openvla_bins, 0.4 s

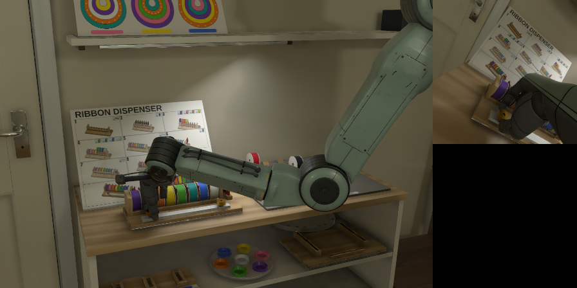R -173 174 1183, -5 88 46, -25 -46 85, 7, tips 11 38 148, 28 73 150, 8 53 84, -13 50 76. Base. Camera 542, 0 -96 -28

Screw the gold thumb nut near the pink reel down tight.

128 128 128 128 128 128 21 127 117 130 124 139 130 128 128 128 128 128 128 128 128 128
